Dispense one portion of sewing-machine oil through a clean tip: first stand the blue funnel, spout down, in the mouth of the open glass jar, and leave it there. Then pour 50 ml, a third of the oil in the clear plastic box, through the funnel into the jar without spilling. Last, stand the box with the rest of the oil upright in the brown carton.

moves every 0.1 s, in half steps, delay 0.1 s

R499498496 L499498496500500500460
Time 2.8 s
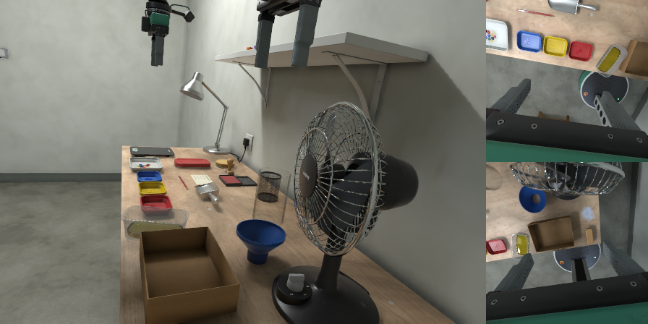C514 R513487367500600500538500408110e516439274 L436489475499600500538501407110e343442463

L495506493500502500460
L492518487502504500460
L488540476504508499460
L481564466504514499473
L480570464504514499500e484586510
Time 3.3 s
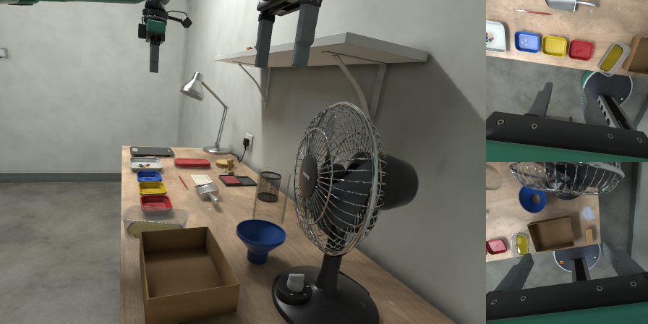C514 R513487367500600500538500408110e516439274 L433499470500600503531503405040e340453464

L483560467504512499500e484534499
L485550469504510499500e481482491
R499498494 L483548469504510499500e484472489
L482562465504514499500e489472490
L479580458504518499500
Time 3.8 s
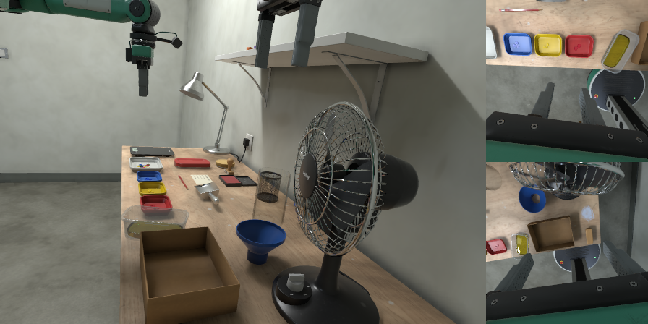C514 R513487367500600500538500408110e516439274 L429515462502600507520506402040e335451462

L484588451506520499500
L493586446509522497500
L512578439509528497500
L530566432511532498500
L550548431511534496500
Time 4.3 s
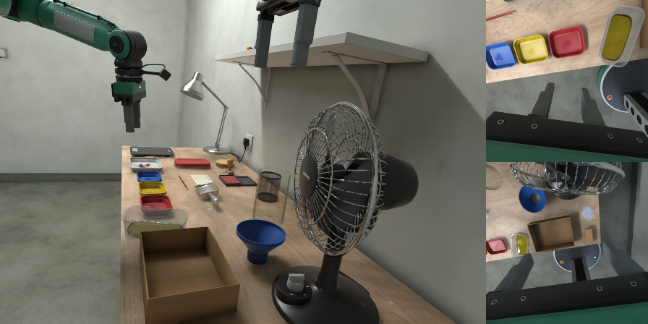C514 R513487367500600500538500408110e516439274 L430537449505599513499513401040e338457464

L568530432511536496500e572694508
L579512436511534496500e594674495
L587498437513534496500
L591492438513534496500
L591490438512532498500
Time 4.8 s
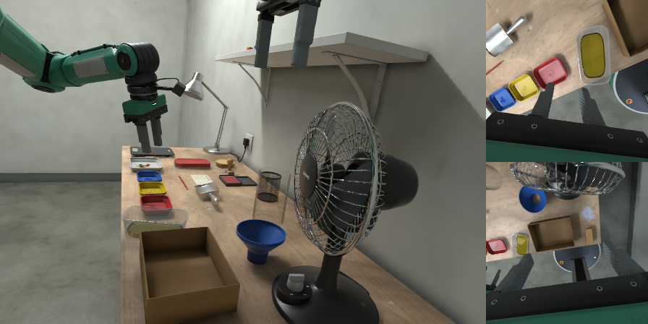C514 R513487367500600500538500408110e516439274 L453542430515597520465524409040e366508464

L589494440511532498500e618542483
L591500442511532496500e610520484
L588510444511530496500e600524474
L587520441509528495500
L582532443507526497500
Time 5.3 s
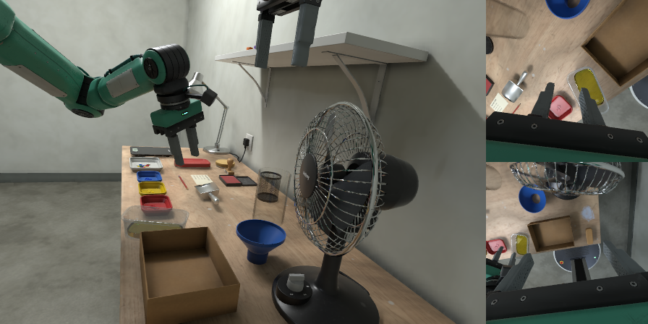C514 R513487367500600500538500408110e516439274 L478544414524594524442533426040e396518457

L580542446507524497500
L577552450507520497500
L573560453507518497500
L562560458505516497500
L550556466503512496500
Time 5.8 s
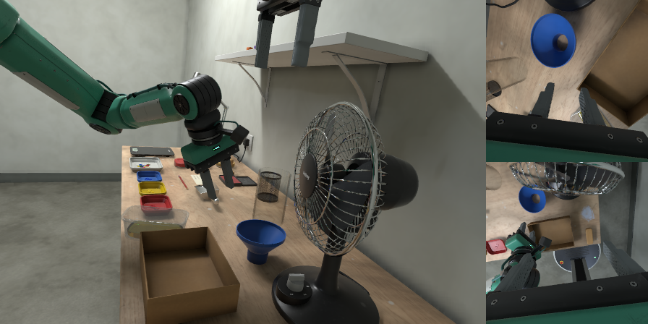C514 R513487367500600500538500408110e516439274 L498557402529592525430538440040e411524448

L534542475503508496500
L519528485500504498500
L507514493500502500500
L500504498
hold
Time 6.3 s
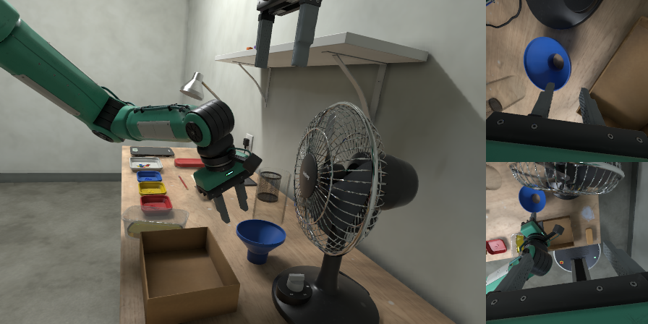C514 R513487367500600500538500408110e516439274 L505566397531592525427540445040e417528442

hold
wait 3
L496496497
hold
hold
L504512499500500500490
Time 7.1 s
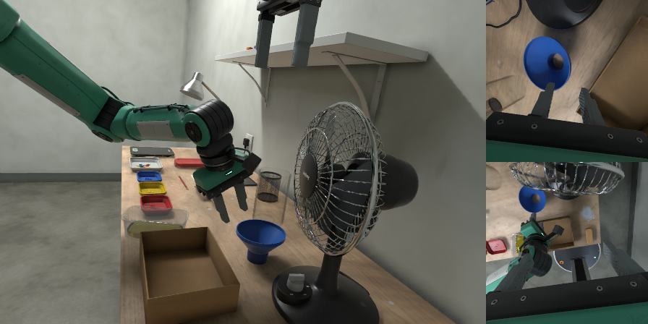C514 R513487367500600500538500408110e516439274 L505566397532592524427540444040e416528442

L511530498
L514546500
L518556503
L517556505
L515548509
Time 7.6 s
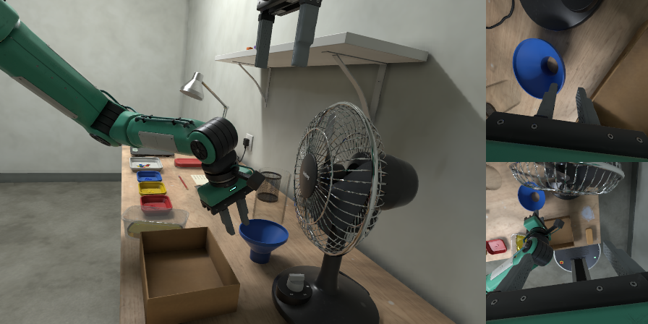C514 R513487367500600500538500408110e516439274 L508575398531592524427540444030e417531439

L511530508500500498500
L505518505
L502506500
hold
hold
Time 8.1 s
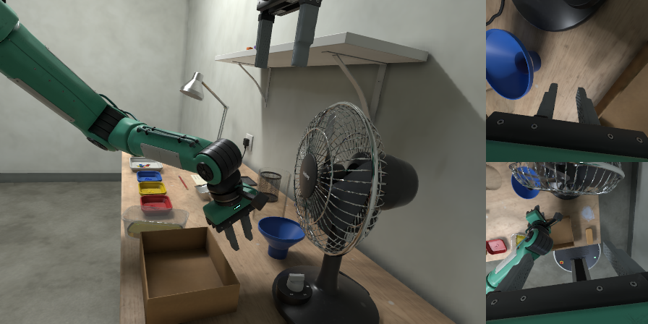C514 R513487367500600500538500408110e516439274 L511584400532592524427540444030e416533438

hold
L493484495
L487466492
L485450493500506500500
L486442498500514500500e500472524
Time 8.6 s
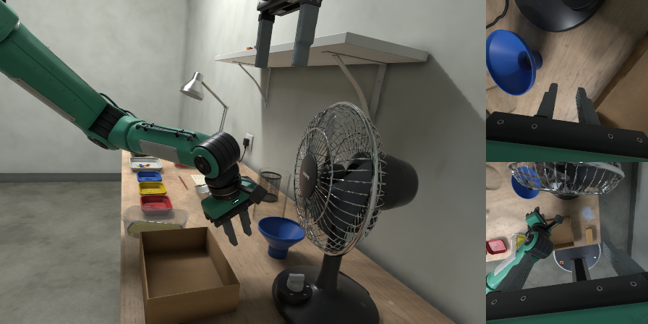C514 R513487367500600500538500408110e516439274 L509577399532592524426540446030e416531439

L496458510500524500500
L508482526500532500500
L515492533500534500500
L515494535500534500500
L515492533500536500500
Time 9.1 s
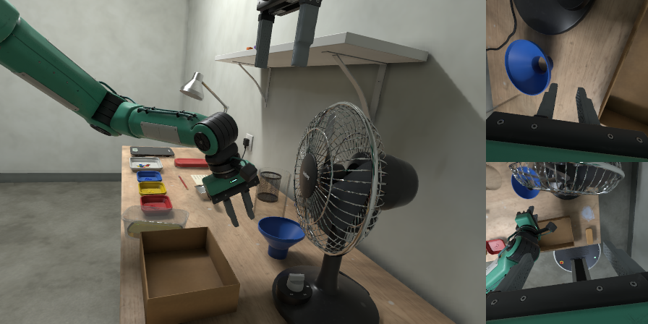C514 R513487367500600500538500408110e516439274 L511572405538592514414540469030e412523448

L515492533500536500500
L513496533500536500500
L515498531500534500500
L522514526500530500500
L525534518500524500500
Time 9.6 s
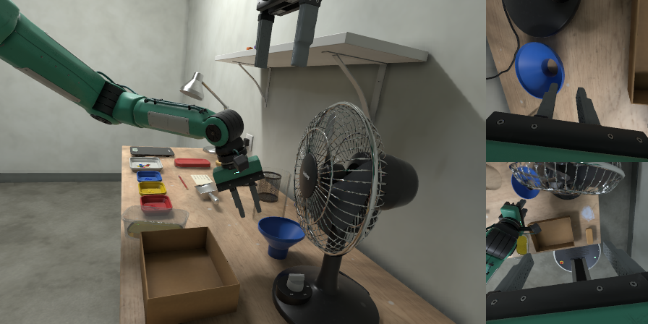C514 R513487367500600500538500408110e516439274 L515571414540592502408540496030e409518452

L525546510500514500500
L522546500
L515536496
L507520497
hold
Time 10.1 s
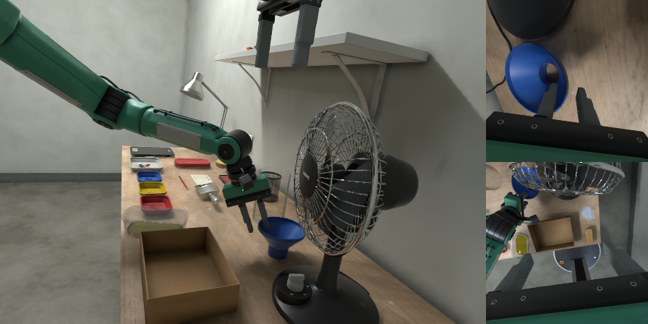C514 R513487367500600500538500408110e516439274 L521583416539592498408539505030e413521449

L500500498
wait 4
L498496498
hold
hold
hold
L500496498500500498470
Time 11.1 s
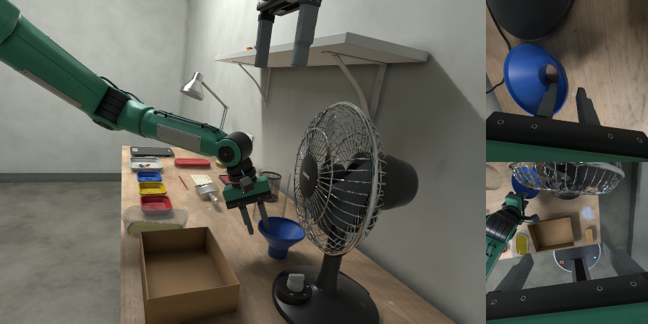C514 R513487367500600500538500408110e516439274 L522584416540592498408540505030e413521449

hold
L498498498
hold
hold
hold
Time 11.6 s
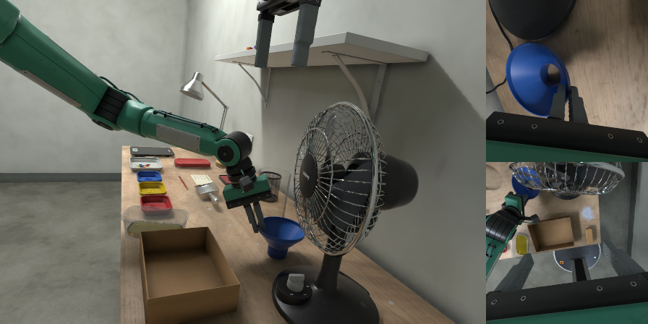C514 R513487367500600500538500408110e516439274 L522583416541591498409541504007e413521449

L498494502
L497480506500498502500
L498456514500494502500
L498432524500492500500
L497416532500492500500
L496408536500492500500
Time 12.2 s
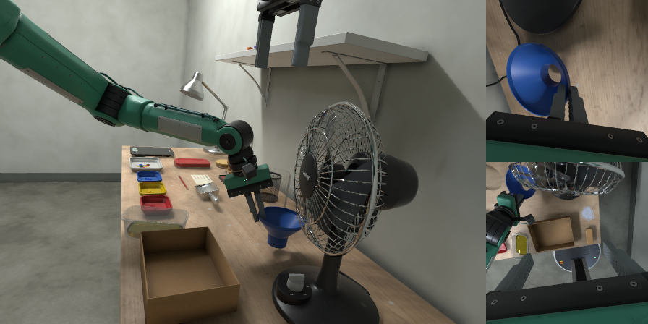C514 R513487367500600500538500408110e516439274 L522575419540592499408540501007e412518451

L496408536500492500500
L498408538500490500500
L497410540500488500500
L496416548502486500500
L496426560502480500500e499462516
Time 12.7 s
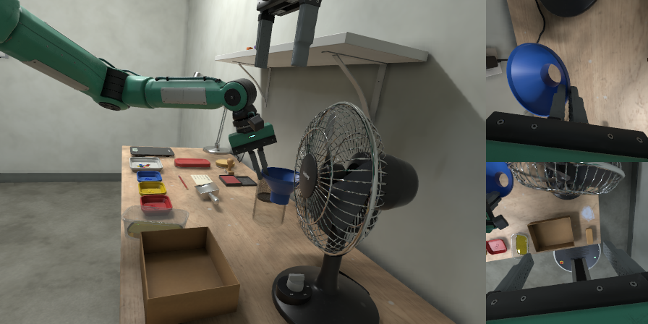C514 R513487367500600500538500408110e516439274 L521548432540592504409540491007e410505458

L495440576500474500500
L495460582500472500500
L495484576500472500500
L496496558500478500500
L496498536500486498500
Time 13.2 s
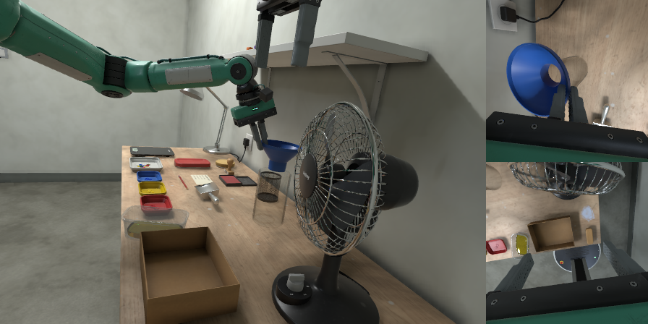C514 R513487367500600500538500408110e516439274 L520537451538592512413540471007e409500461

L497498518502492498500
hold
L498496498
hold
hold
L500508498500500498500
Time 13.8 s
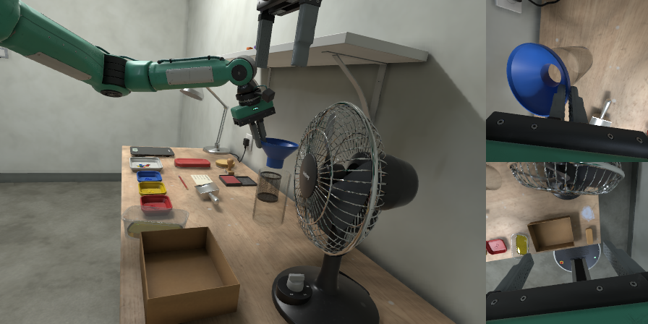C514 R513487367500600500538500408110e516439274 L520538457537592515415540465007e408500461

L500518498
L501530496499500496500
L501538496499500494500
L498540498
L498538498
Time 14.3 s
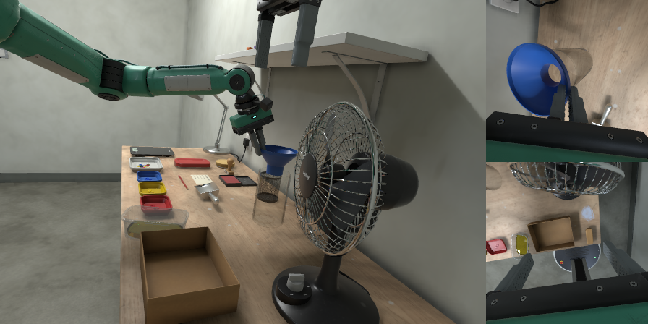C514 R513487367500600500538500408110e516439274 L520546457540590515416543465007e406504461

L499534496
L499524496
L498516498
L498508498
L498502498
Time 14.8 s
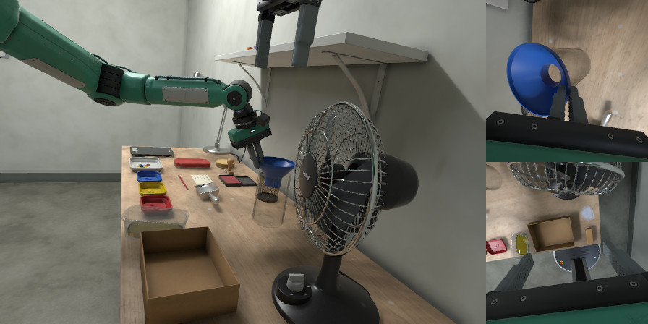C514 R513487367500600500538500408110e516439274 L520554457540590515416543465007e405506460

hold
hold
hold
L498496498500500500540
L498496498500500500540
L500496498500500500540
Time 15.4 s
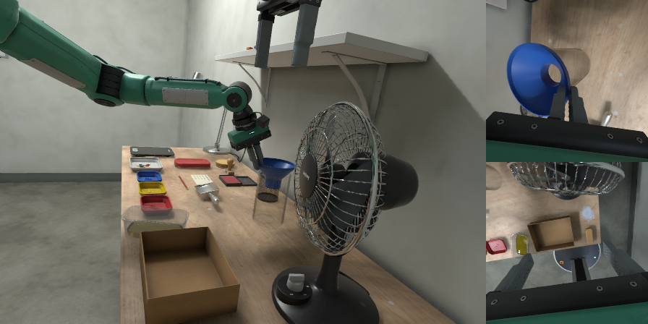C514 R513487367500600500538500408110e516439274 L520554457540590515416543465022e405507460

L501498496500500500540
L499498496500500500540
L498498498502500500538
hold
hold
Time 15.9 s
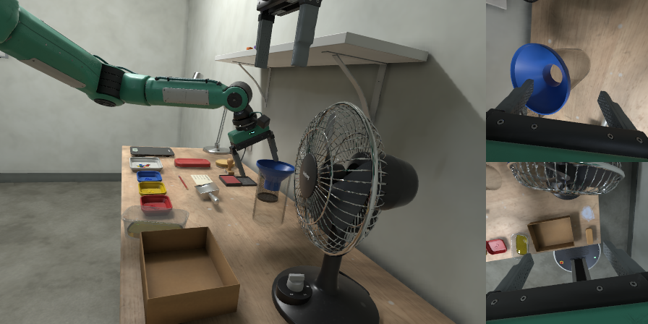C514 R513487367500600500538500408110e516439274 L520554457540591515416543465110e406507460

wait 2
L495490495
L489476494
L474460488498498498500
L453446478494494497500
L436460471489486494500
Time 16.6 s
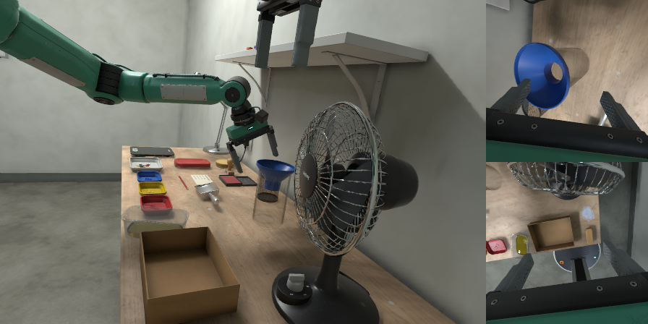C514 R513487367500600500538500408110e516439274 L516548455541590515417543464110e400504462

L425490465483478493500e434494518
L423516463479474490500
L425526463477472490500
L425530463477472490500
L427528464477474490500
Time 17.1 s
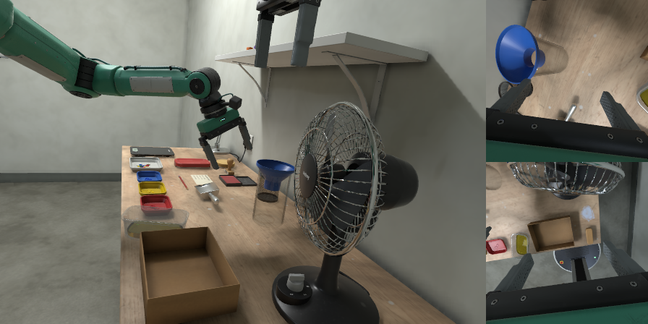C514 R513487367500600500538500408110e516439274 L496548446546588509432541439110e379503466

L427528464477474490500
L427526464479474490500
L425526463479474490500
L427526466477474490500
L427528466477472490500
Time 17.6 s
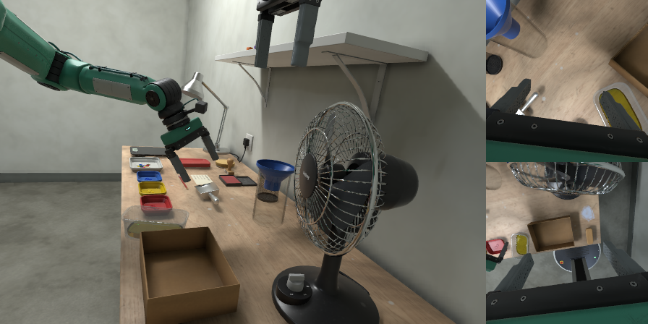C514 R513487367500600500538500408110e516439274 L478555438552585505452534419110e362500466

L429526466479472490500
L427526466479474490500
L427526466479474490500
L427526466477472490500
L427526466477472490500
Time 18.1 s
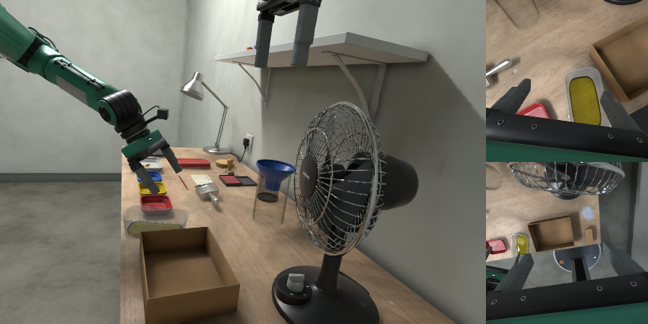C514 R513487367500600500538500408110e516439274 L458563429560580502478519404110e346489466

L430526468479474490500
L438522471483478491500
L453516478487482494500
L468510485490488496500
L481504491494494497500
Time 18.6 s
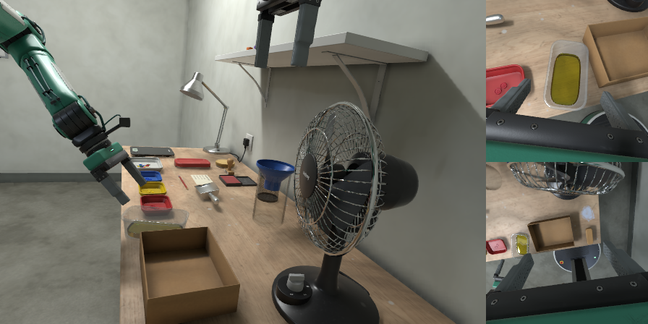C514 R513487367500600500538500408110e516439274 L441569421566575503502502400110e340480465

hold
hold
hold
L511506498
L523516498
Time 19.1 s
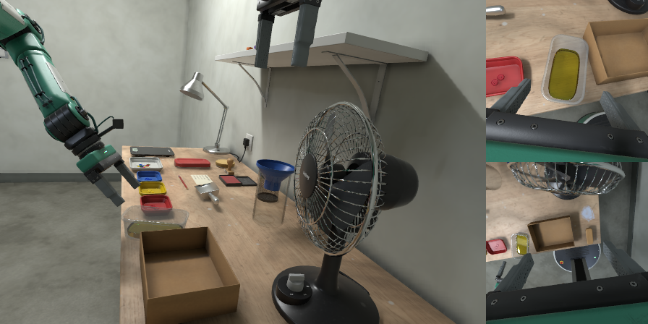C514 R513487367500600500538500408110e516439274 L439570420567574503504500400110e339479465

L533526497
L543534499
L545538499e522572491
L543540499
L537536498
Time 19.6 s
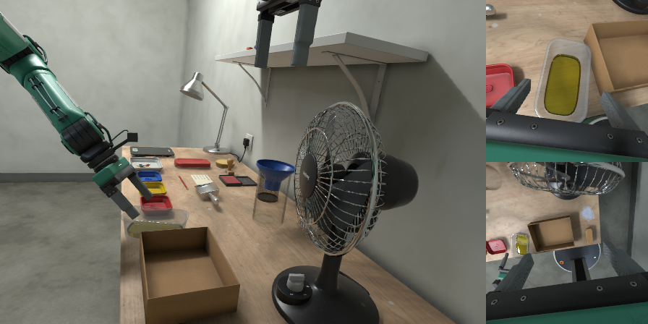C514 R513487367500600500538500408110e516439274 L449579420567574503504500400110e342495463

L531532497
L521522497
L511512498
L504504499
L500500498
